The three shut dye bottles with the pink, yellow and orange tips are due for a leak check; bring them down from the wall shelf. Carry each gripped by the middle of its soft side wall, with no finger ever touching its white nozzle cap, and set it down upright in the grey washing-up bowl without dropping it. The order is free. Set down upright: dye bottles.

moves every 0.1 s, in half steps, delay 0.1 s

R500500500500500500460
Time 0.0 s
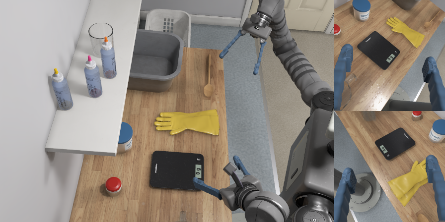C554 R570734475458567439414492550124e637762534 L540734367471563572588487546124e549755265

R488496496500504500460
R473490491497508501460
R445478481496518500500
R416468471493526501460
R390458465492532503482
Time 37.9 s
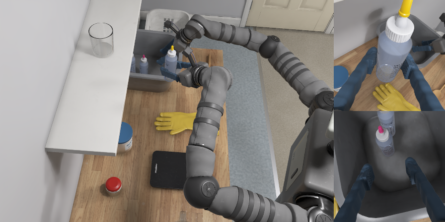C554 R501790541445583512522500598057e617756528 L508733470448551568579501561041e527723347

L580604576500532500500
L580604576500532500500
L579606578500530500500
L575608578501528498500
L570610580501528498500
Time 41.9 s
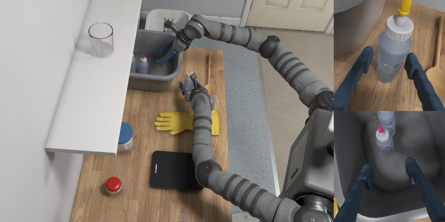C554 R501790541445583512522500598057e618756528 L535819527485551585599501517058e544782388

L498478468498498499500
L488460443494494499500
L472444421492488498500
L455428410488484496500
L440414410488480496500
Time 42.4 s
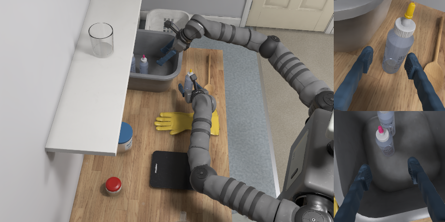C554 R501790541445583512522500598065e618756528 L532811515481554582597500522058e536777379

L429402424488480496500
R503498499 L421392443492484498508
R513492493501500503500 L413386463498492499500
R530482484501498507500 L409384477505502503500
R555472471502498514500 L405388488510508503500
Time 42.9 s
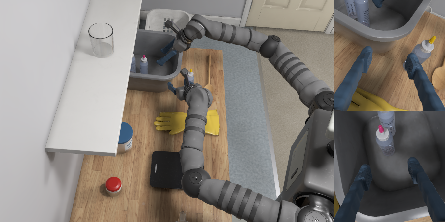C554 R502790541445582512522500598065e618756528 L518792505474557578595500531066e530765372

R577464458503498517500 L405394493510510503500
R598466448502500510500 L414406497508510502500
R609474443499504497500 L427420499508506502500
R611492444495506479500 L444442501506504501500
R606506450490508466500 L459458502
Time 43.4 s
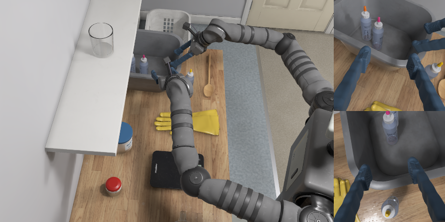C554 R521784531441580514523500597065e638756534 L500772504479552583597500525066e528756369

R587516461488506458500 L477476502502502501500
R571522471488504456500
R566536475490500462500 L496496500
R569550479492494471500
R570562486497490492500
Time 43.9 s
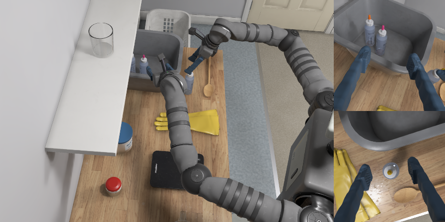C554 R536789525463592509525500597065e639752534 L497769504479552583597500524066e528754370

R562562488503488513500
R548554493505488525500 L500502500
R537540494504490527500
R525528495503492521500
R515518496503494517500
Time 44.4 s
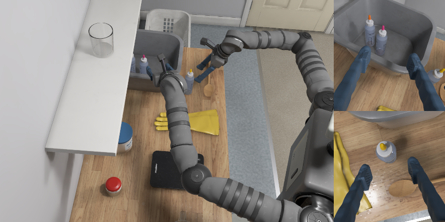C554 R545799523453588509518500598065e654757536 L497769504479551583597500524066e528754370

R510512498
hold
hold
R500500500
hold
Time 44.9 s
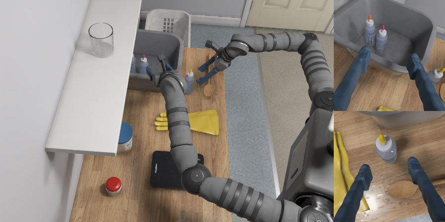C554 R547801523448585509516500599065e661758536 L497769504479552583597500524066e528755370

hold
R491512500
R481524502
R467546504
R455560504499500502500
R451568504
R453568505
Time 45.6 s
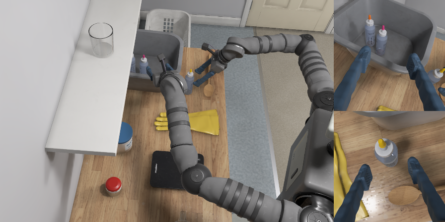C554 R543806523448585508516500599065e657760536 L497769504479552583597500524066e528754370

R459560506
R466552505
R475540505
R481530502
R488518501
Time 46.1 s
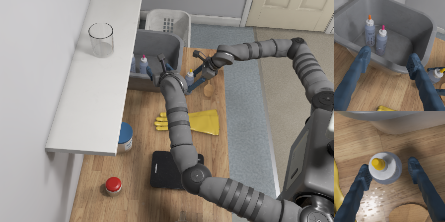C554 R535818524448585508516501599065e651765535 L497769504479552583597500524066e528754370

hold
hold
R500502500500500500472
hold
hold
hold
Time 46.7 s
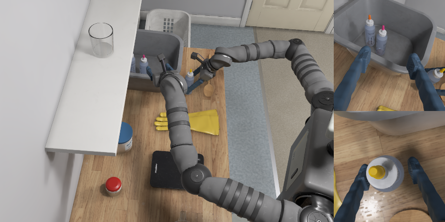C554 R533820524447585508516500599065e649766535 L497769504479552583597500524066e528755370

hold
hold
R500500500500500500495
hold
hold
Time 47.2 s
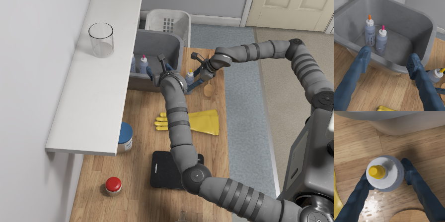C554 R533820524447585508516500599040e649766535 L497769504479552583597500524066e528755370

R502482501500502500500
R504462502500504500500
R509430504500510500500
R512404508500518500500
R516384513501524498500
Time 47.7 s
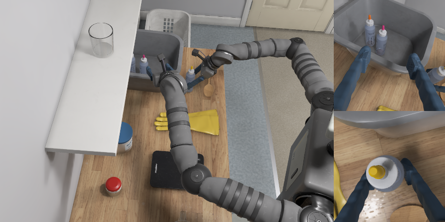C554 R534811525448584511521501598040e650764535 L497769504479552583597500524066e528755370

R515372519501530498500e487450503
R512366526501530498500
R502366532500528500500
R485374544500524500500
R463388555500516500500
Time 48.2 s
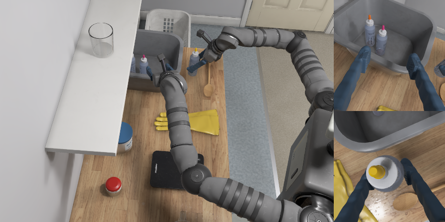C554 R536788530450585520537500593040e647756535 L497769504479552583597500524066e528755370

R438412570
R417438577
R402470580
R395496579
R398522574502504501500
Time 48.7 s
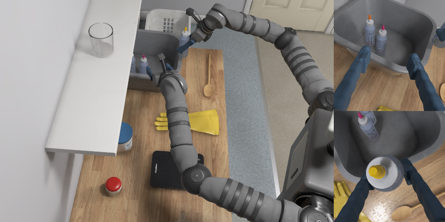C554 R522774543452585521542501591040e633749533 L497769504479552583597500524066e528754370

R407540565
R425544552504506502500
R446540536
R469528522504504502500
hold
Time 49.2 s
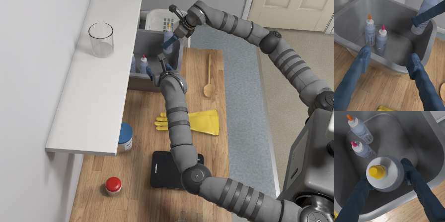C554 R506780554453585523544501590040e616749527 L497769504479552583597500524066e528754370

hold
hold
hold
hold
R488512505
R478526513500502500500
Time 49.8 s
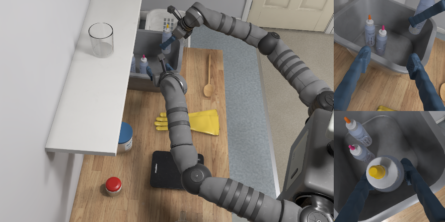C554 R505782555453585524545500589040e615750526 L497769504479552583597500524066e528755370

R463552524500504500500
R454572533500506500500
R449588535502506501500
R450598537502506501500
R454600533
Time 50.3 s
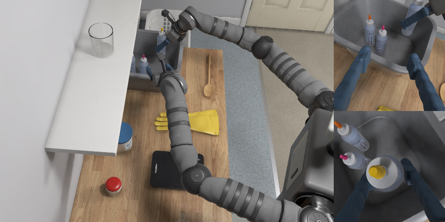C554 R497794560454585524547500588040e605755520 L497769504479552583597500524066e528754370

R460598531502504501500
R470590525
R476580521
R486568515502502501500
R492558507
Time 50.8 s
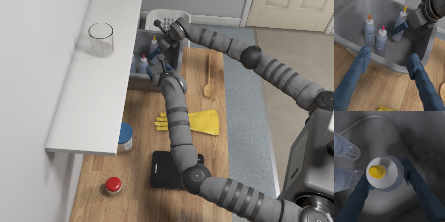C554 R490812566454585526549500587040e595762512 L497769504479552583597500524066e528754370

R496544503
R499534502
hold
R500510500
hold
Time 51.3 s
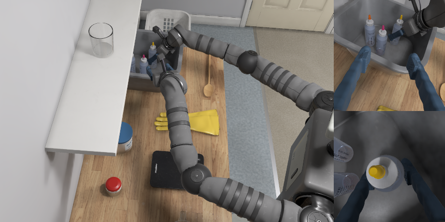C554 R490819567454585526549500587040e594765511 L497769504479552583597500524066e528754370

hold
hold
R500502500500500500517
hold
hold
hold
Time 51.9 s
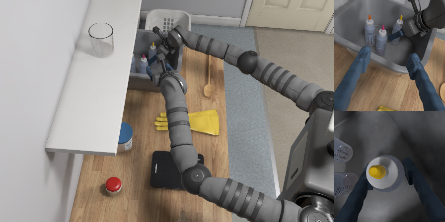C554 R490820567454585526549500587057e594765512 L497769504479552583597500524066e528755370

R501498498
R506486496
R515472492
R523444489502500501500
R530420486501498503500
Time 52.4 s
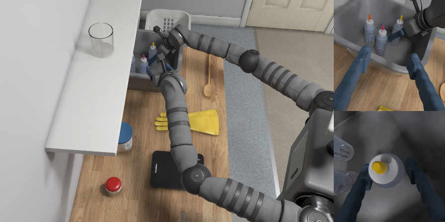C554 R491817566454585526550500587058e596765513 L497769504479552583597500524066e528755370

R530398486504498506500
R528384489503496508500
R524376492504496509500
R520372496504496509540
R515376501504498509540
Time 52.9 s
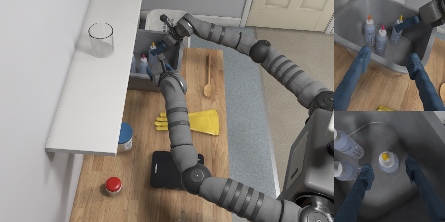C554 R496796564449582528548500588058e607758522 L497769504479551583597500524066e528755370

R512382504504498509540
R510396503503498508540
R507414504504498506540
R505434503502498505518
R504454502
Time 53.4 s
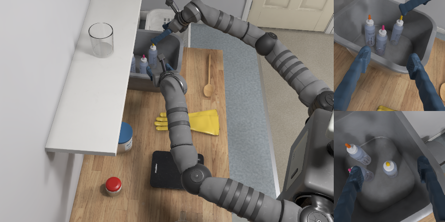C554 R498775564444578529547500588100e611749524 L497769504479552583597500524066e528755370

R502472501501500503500
hold
hold
hold
hold
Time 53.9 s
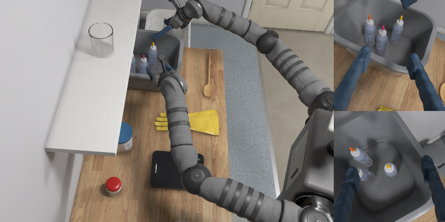C554 R499770564443577530547500589110e612747524 L497769504479552583597500524066e528755370

hold
hold
hold
hold
hold
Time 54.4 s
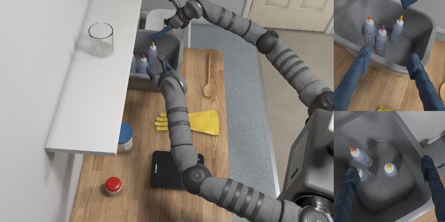C554 R499770564443577530547500589110e612747524 L497769504479552583597500524066e528755370

hold
hold
hold
hold
hold
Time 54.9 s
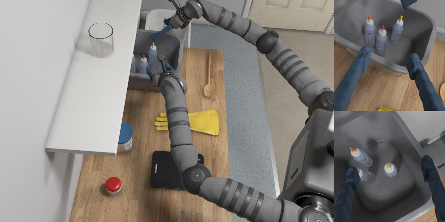C554 R499770564443577530547500589110e612747524 L497769504479552583597500524066e528755370

done
